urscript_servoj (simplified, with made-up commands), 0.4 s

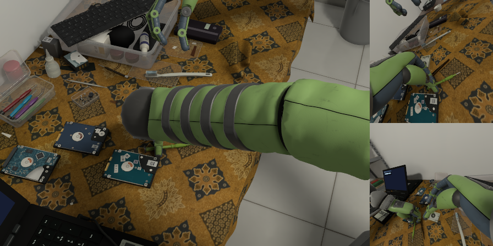R joints 33 58 57 74 -17 31 0, 796 -103 911, -10 76 -64, 97 21 10, 30, tips 15 19 147, 23 64 144, 6 64 144. L joints -17 57 -17 69 35 39 -75, 775 47 755, -1 1 -100, -53 85 2, 3, tips 16 -27 146, 15 -57 144, 6 -34 82. Torso joints 312. Camera 531 489 1453, 24 -58 -78, -92 -38 0
right: servoj([0.5687, 1.0115, 0.9968, 1.2836, -0.2890, 0.5493, 0.0086])
right: rq_move(191)
right: set_thumb([0.015, 0.019, 0.147])
right: set_index([0.023, 0.064, 0.144])
right: set_middle([0.006, 0.064, 0.144])
left: servoj([-0.3044, 1.0009, -0.2881, 1.2045, 0.6167, 0.6827, -1.3175])
left: rq_move(248)
left: set_thumb([0.016, -0.027, 0.146])
left: set_index([0.015, -0.057, 0.144])
left: set_middle([0.006, -0.034, 0.082])
set_torso([0.312])

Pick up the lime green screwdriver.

right: set_thumb([0.015, 0.018, 0.146])
left: servoj([-0.3024, 1.0029, -0.2878, 1.2058, 0.6165, 0.6808, -1.3200])
left: rq_move(255)
left: set_thumb([0.015, -0.034, 0.145])
left: set_index([0.015, -0.053, 0.144])
